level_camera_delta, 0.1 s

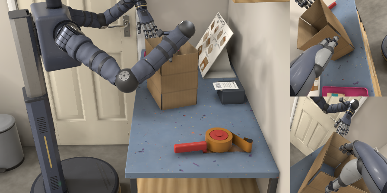R 78 593 1489, -16 94 30, -21 -33 92, 96, tips 15 -12 123, 21 106 124, 4 106 126, -13 107 122, -28 103 103. L -37 640 1858, -3 99 10, -34 -10 93, 29, tips 55 -104 74, 27 -143 97, 4 -154 102, -18 -145 97, -39 -123 85. Base. Camera 889, -2 49 87, 100 4 0

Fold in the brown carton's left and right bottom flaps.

R500518501507499492500t499500499i500500500m500500500r500500500l500501500 L507500481502509502499t500500500i500500500m500501501r500500500 B500500500
